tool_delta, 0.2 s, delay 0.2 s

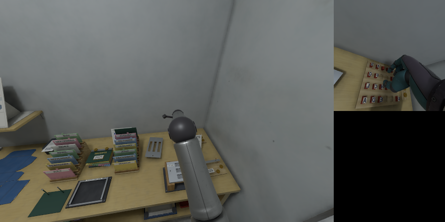R 90 631 729, 5 100 1, 18 -1 98, 14, tips 15 26 124, 15 67 125, 6 43 74, -10 40 66, -22 39 59. Base. Camera 785, 0 54 84, 100 0 0

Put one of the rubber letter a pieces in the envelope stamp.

R515572576495505464500t501500499i500500500m500500499r500500500l500500499 B500500500
